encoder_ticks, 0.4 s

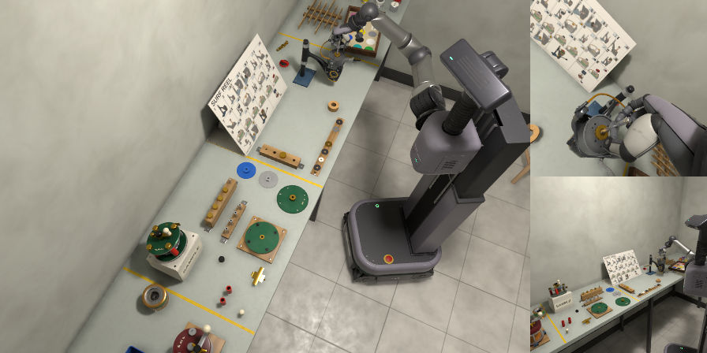R joints 127 109 89 99 -101 -92 18, 338 -524 239, 0 15 -99, 87 -49 -8, 6, tips 15 25 91, 15 49 92, 5 37 54, -8 35 48. Torso joints 699. Base. Camera 725 806 1515, -3 -50 -87, -100 6 0
3489,3285,3065,3170,903,998,2257,6,15,25,91,15,49,92,5,37,54,-8,35,48,699,0,0,2048

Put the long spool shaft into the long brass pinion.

3472,3327,3017,3200,896,1063,2257,0,15,29,89,15,46,90,5,37,54,-8,36,48,699,0,0,2048
